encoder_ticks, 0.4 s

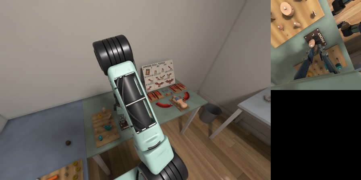R joints -11 38 -14 118 21 26 87, 458 1 80, 1 1 -100, -97 26 -1, 21. Torso joints 360. Base. Camera -2 100 766, 70 -32 -64, -41 -91 0
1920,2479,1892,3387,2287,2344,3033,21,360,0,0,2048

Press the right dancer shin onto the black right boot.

1918,2475,1890,3387,2285,2348,3035,32,361,0,0,2048
